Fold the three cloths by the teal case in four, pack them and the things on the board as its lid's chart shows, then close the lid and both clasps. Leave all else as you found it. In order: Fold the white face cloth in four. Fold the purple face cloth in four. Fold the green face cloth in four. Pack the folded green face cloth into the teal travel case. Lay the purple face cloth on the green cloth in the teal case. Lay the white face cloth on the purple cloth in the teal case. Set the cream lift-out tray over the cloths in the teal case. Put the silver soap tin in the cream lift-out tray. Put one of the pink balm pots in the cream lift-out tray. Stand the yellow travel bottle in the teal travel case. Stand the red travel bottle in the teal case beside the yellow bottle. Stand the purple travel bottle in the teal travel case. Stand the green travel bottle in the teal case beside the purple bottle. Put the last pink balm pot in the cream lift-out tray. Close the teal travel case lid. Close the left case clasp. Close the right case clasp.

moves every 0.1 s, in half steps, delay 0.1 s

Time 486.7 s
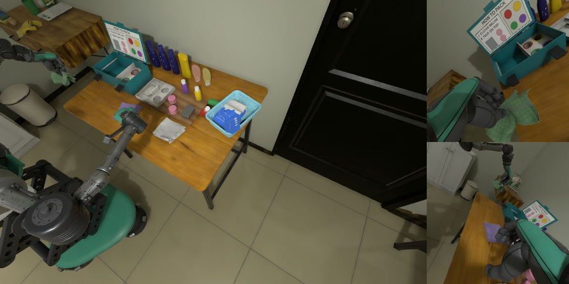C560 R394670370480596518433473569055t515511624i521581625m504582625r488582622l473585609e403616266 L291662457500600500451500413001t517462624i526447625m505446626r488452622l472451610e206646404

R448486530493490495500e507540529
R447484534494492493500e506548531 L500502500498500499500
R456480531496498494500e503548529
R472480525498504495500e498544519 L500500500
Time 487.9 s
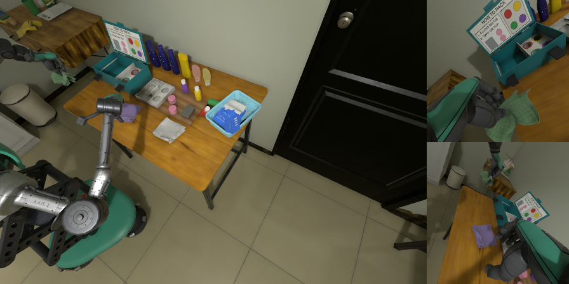C560 R388660379490598517450480585055t515511624i521582625m504582625r488582622l473585609e400642273 L291661457501600500451500413001t517462624i526447625m505446626r488452622l472451610e205646404

R562492467499544502500e469538471
R568494462499546502500e468534469
R570498454497546501500e468530467
R571500445497546501500e467526466
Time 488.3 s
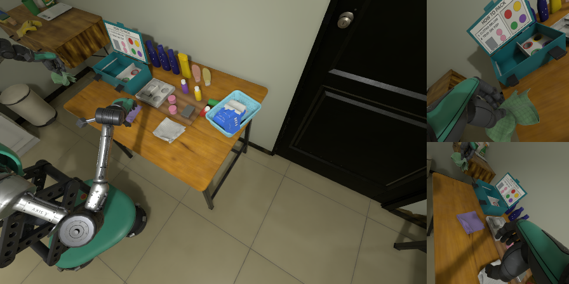C560 R401659372495598519480480596055t515511624i521582625m504582625r488582622l473585609e394650268 L291661457501600500451500413001t517462624i526447625m505446626r488452622l472451610e205645404

R569502440497546501500
R566500437496546500500
R562500435496542500500e473508467
R558500435496538500500e475504468
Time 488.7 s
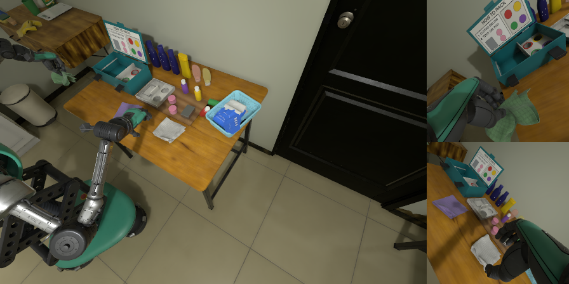C560 R416660359500598518513482598055t515511624i521581625m504582625r488582622l473585609e386656261 L291661457501600500451500413001t517462624i526447625m505446626r488452622l472451610e205645404

R551500437496536500500e475504472
R542498442494532498500e478502475
R534498449496528498500e481500479
R527498457496522498500e486500481
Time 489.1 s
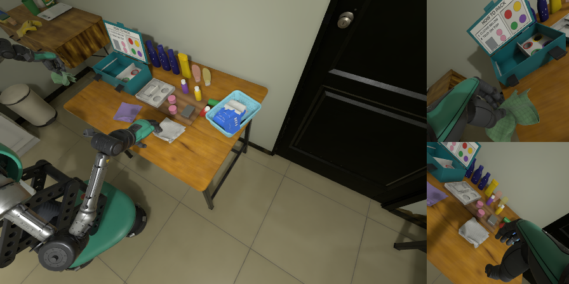C560 R426660346504599515537485592055t515511624i521582625m504582625r488582622l473585609e381657254 L291661457501600500451500413001t517462624i526447625m505446626r488452622l472451610e205645404

R522500464496518498500e488500486
R515500474496512498500e491500490
R508498486498506499500e496498494
R502498494500502500500
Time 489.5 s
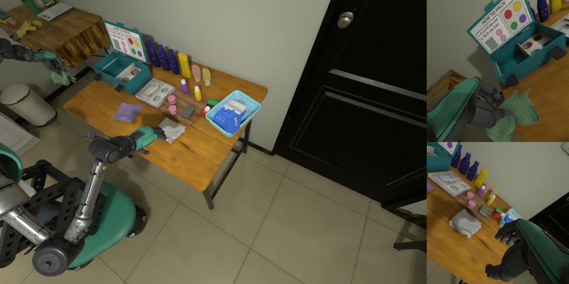C560 R430660339507599512548486587055t515511624i521582625m504582625r488582622l473585609e378657251 L291661457501600500451500413001t517462624i526447625m505446626r488452622l472451610e205645404

hold
hold
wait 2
B501499500
B505495500
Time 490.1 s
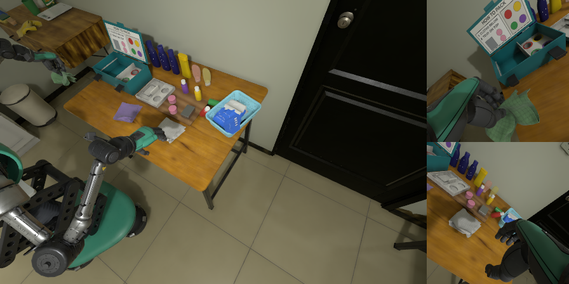C560 R430660339507599512548486587055t515511624i521582625m504582625r488582622l473585609e378657251 L291661457501600500451500413001t517462624i526447625m505446626r488452622l472451610e205645404

B511488500
B519481500
B526474501
B532468501
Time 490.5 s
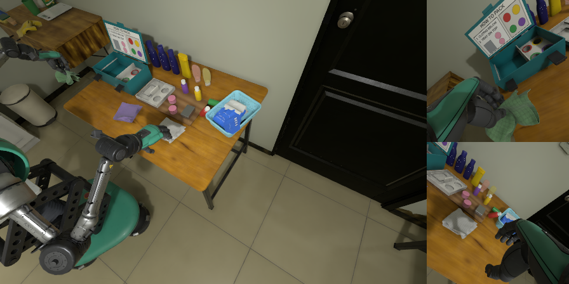C560 R437659341507599512548486587055t515511624i521582625m504582625r488582622l473585609e383657252 L298661459501600500451500413001t517462624i526447625m505446626r488452622l472451610e211645406

B536463501
B539460500
B541459501
B541458501
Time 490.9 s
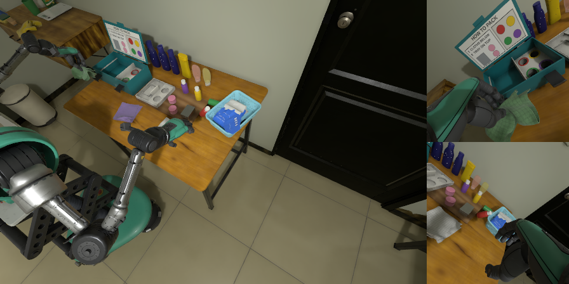C560 R462660348507599512548486587055t515511624i521582625m504582625r488582622l473585609e409657260 L322661466501600500452500413001t517462624i526447625m505446626r488452622l472451610e237645413

B540459501
B538461500
B535465500
B529470501
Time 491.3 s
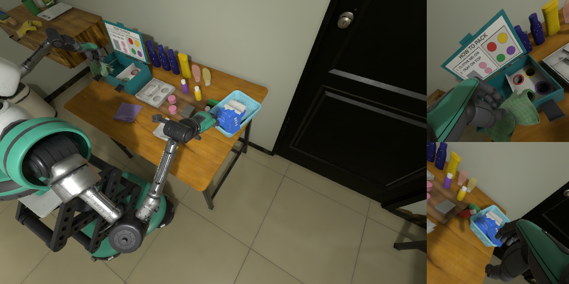C560 R482660354506599512547486587055t515511624i521582625m504582625r488582622l473585609e427657265 L342661471500600500452500412001t517462624i526447625m505446626r488452622l472451610e254645417

B523477501
B516484500
B509491500
hold
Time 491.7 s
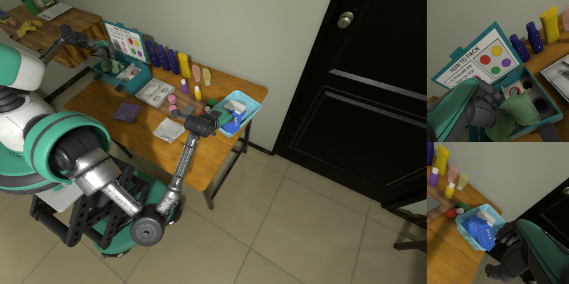C560 R494660358506599512547486587055t515511624i521582625m504582625r488582622l473585609e441657269 L354661475500600500452500412001t517462624i526447625m505446626r488452622l472451610e268645421

hold
hold
hold
hold
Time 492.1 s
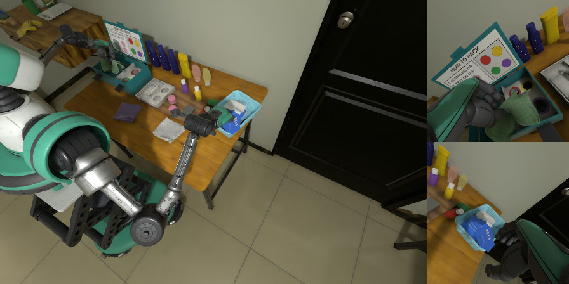C560 R494659358507599512547486587055t515511624i521582625m504582625r488582622l473585609e442657269 L353661475501600500452500412001t517462624i526447625m505446626r488452622l472451610e268645421

hold
hold
hold
L497500501
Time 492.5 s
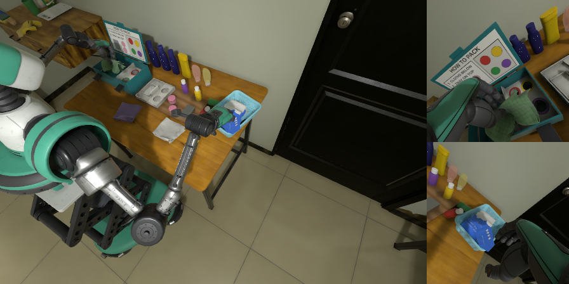C560 R494660358506599512547486587055t515511624i521582625m504582625r488582622l473585609e442657269 L353661475501600500452500412001t517462624i526447625m505446626r488452622l472451610e269645421

L496500505
L494500508
L492498509
L492498509500502500500
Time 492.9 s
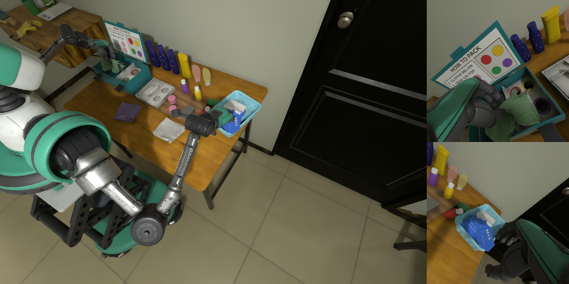C560 R494660358506599512547486587055t515511624i521582625m504582625r488582622l473585609e442657269 L353662476501600500452500412001t517462624i526447625m505446626r488452622l472451610e268645421

L492498509
L493500510
L493500510
L492500509
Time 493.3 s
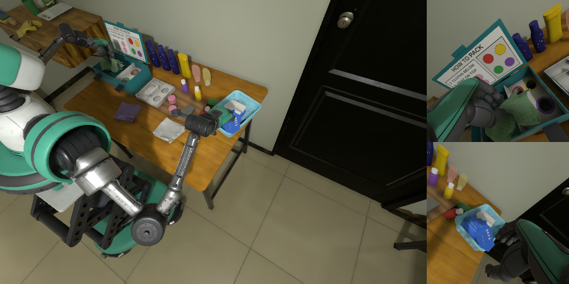C560 R494660358506599512547486587055t515511624i521582625m504582625r488582622l473585609e442657269 L351662478500600500451500413001t517462624i526447625m505446626r488452622l472451610e268645421

L492498509
L492498509
L493498510500502500500
L493500510
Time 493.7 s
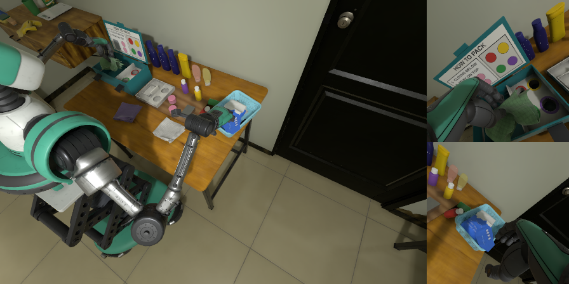C560 R494660358506599512547486587055t515511624i521582625m504582625r488582622l473585609e442657269 L349661480501600500451500413001t517462624i526447625m505446626r488452622l472451610e267644421

L494500508
L492500508
L492500509
L493500510
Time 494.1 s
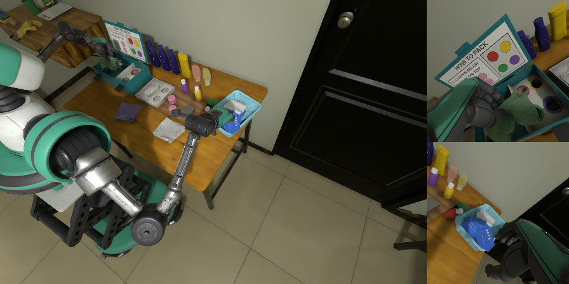C560 R494660358506599512547486587055t515511624i521582625m504582625r488582622l473585609e442657269 L348662482501600500450500413001t517462624i526447625m505446626r488452622l472451610e266644421

L493500510500502500500
L494498508
L492498509
L492500509
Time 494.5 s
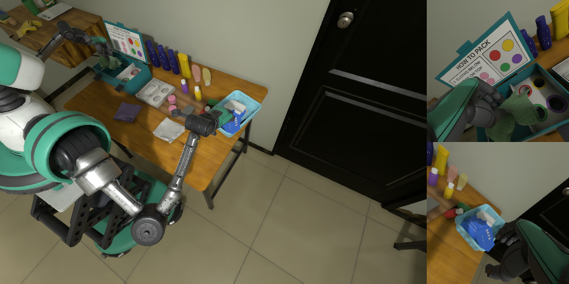C560 R494660358506599512547486587055t515511624i521582625m504582625r488582622l473585609e442657269 L347662484500600500450500414001t517462624i526447625m505446626r488452622l472451610e266644421

L493500510
L493500510
L493500510500502500500
L494500508
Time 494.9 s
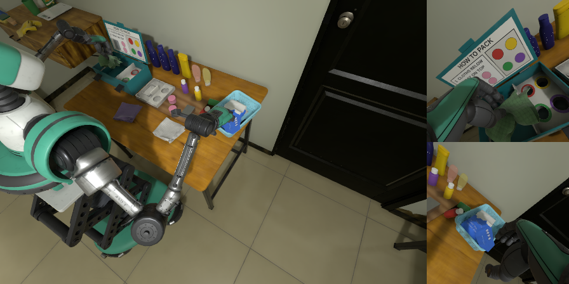C560 R494660358506599512547486587055t515511624i521582625m504582625r488582622l473585609e442657269 L345662486501600500449500414001t517462624i526447625m505446626r488452622l472451610e266643421

L494500508
L493500510
L492500509502502501500
L492500509
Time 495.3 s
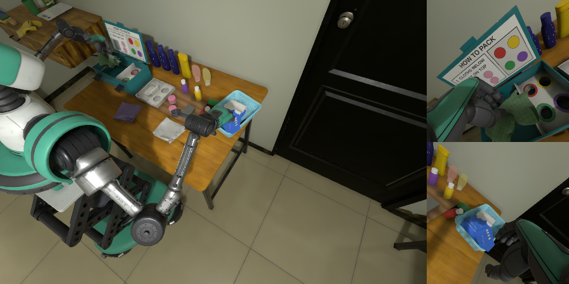C560 R494660358506599512547486587055t515511624i521582625m504582625r488582622l473585609e442657269 L344662488500600500449500414001t517462624i526447625m505446626r488452622l472451610e266643421

L492500509
L493500510
L494500508
L496502509
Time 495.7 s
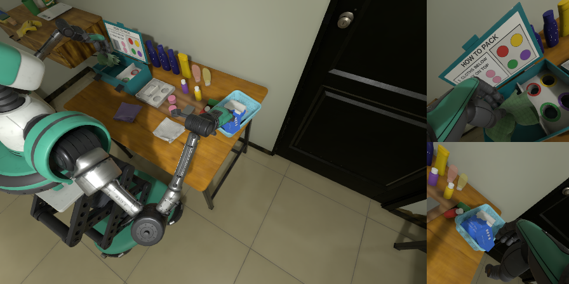C560 R494660358506599512547486587055t515511624i521582625m504582625r488582622l473585609e442657269 L342662490500600500448500414001t517462624i526447625m505446626r488452622l472451610e266643421

L493502510500502500500
L493502510
L493502510
L494502508
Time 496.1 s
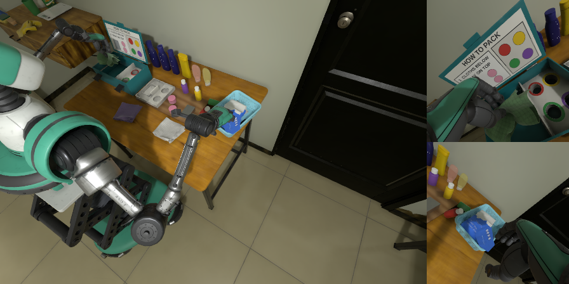C560 R494660358506599512547486587055t515511624i521582625m504582625r488582622l473585609e442657269 L341663493500600500447500415001t517462624i526447625m505446626r488452622l472451610e266643421

L494502508
L493500510500502500500
L493502510
L496504509
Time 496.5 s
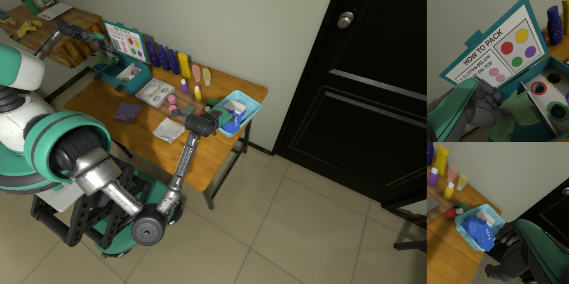C560 R494660358506599512547486587055t515511624i521582625m504582625r488582622l473585609e442657269 L340663495500600500447500415001t517462624i526447625m505446626r488452622l472451610e266643421

L497506507
L497508507
L495508507
L495508507
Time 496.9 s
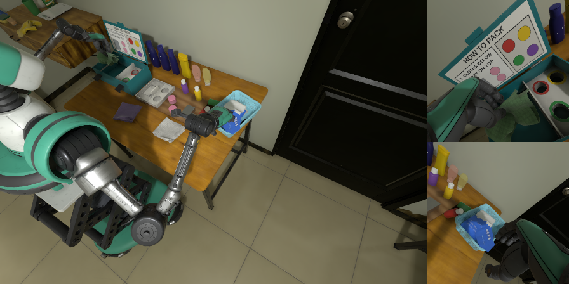C560 R494660358506599512547486587055t515511624i521582625m504582625r488582622l473585609e442657269 L339665496500600500447500415001t517462624i526447625m505446626r488452622l472451610e266643421

L495508507
L497508507
L497508507
L497508507500502500500
